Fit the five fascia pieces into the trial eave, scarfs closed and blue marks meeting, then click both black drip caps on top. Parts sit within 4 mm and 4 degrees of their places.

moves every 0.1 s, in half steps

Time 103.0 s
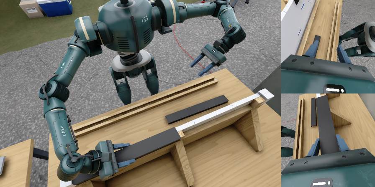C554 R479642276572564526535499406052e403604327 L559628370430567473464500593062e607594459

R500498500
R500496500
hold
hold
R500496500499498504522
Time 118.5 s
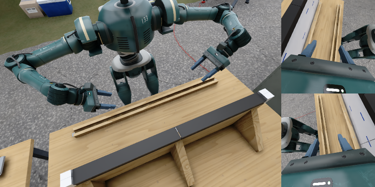C554 R457628330570567526535500406062e359593360 L559626361430566473464500593075e609598449

done
